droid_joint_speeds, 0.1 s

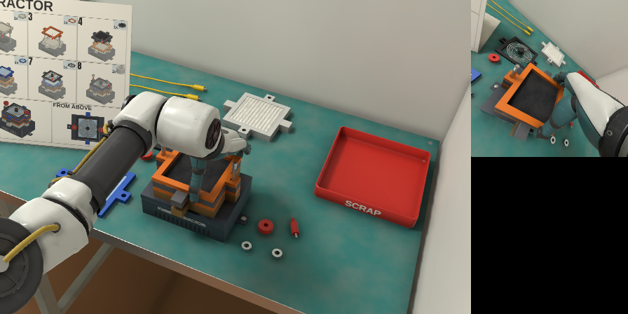R joints 0 44 92 43 -54 2, 449 -479 95, 0 0 -100, 100 0 0, 96, tips 16 -15 120, 21 115 118, 4 115 118, -13 115 117, -28 111 97. Torso joints 451. Base. Camera -125 -735 733, 68 25 -69, 39 -92 6

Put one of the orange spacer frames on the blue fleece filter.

[-0.04, 0.10, 0.13, 0.03, -0.05, 0.11, 0.00, 0.000, 0.000, 0.000, 0.000, 0.000, 0.000, 0.000, 0.000, 0.000, 0.003, -0.013, 0.007, 0.000, 0.000, 0.000, 0.000, 0.000, 0.000, 0.00]
